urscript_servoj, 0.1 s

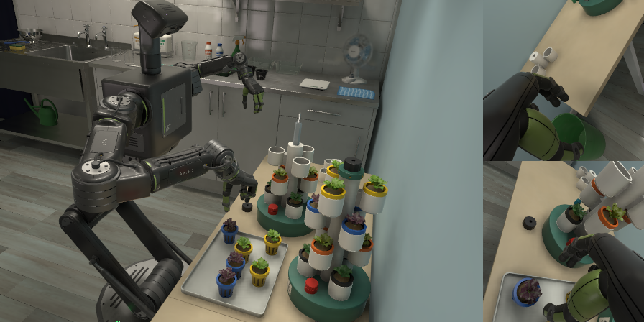R joints 76 65 -81 125 90 -53 -11, 375 -150 149, -1 2 -100, 38 93 1, 63, tips 15 8 124, 24 86 125, 6 86 125, -10 40 66, -22 39 59. L joints 106 128 -89 108 113 -82 -50, 204 538 213, 0 0 -100, -86 50 0, 62, tips 15 -9 125, 24 -85 125, 6 -85 125, -10 -40 66, -21 -39 59. Torso joints 381. Base. Camera 649 -1027 734, -26 86 -44, 95 32 6
servoj([1.3235, 1.1393, -1.4210, 2.1837, 1.5763, -0.9234, -0.1860]) # right
rq_move(87) # right
set_thumb([0.015, 0.008, 0.124]) # right
set_index([0.024, 0.086, 0.125]) # right
set_middle([0.006, 0.086, 0.125]) # right
set_ring([-0.010, 0.040, 0.066]) # right
set_little([-0.022, 0.039, 0.059]) # right
servoj([1.8503, 2.2403, -1.5538, 1.8784, 1.9739, -1.4285, -0.8713]) # left
rq_move(91) # left
set_thumb([0.015, -0.009, 0.125]) # left
set_index([0.024, -0.085, 0.125]) # left
set_middle([0.006, -0.085, 0.125]) # left
set_ring([-0.010, -0.040, 0.066]) # left
set_little([-0.021, -0.039, 0.059]) # left
set_torso([0.381])
set_base([0.000, 0.000, 0.0000])

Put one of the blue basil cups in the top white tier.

servoj([1.2296, 1.1490, -1.4664, 2.2135, 1.4620, -0.8414, -0.2050]) # right
set_thumb([0.014, 0.007, 0.124]) # right
set_little([-0.021, 0.039, 0.060]) # right
set_thumb([0.015, -0.008, 0.125]) # left
set_index([0.024, -0.086, 0.125]) # left
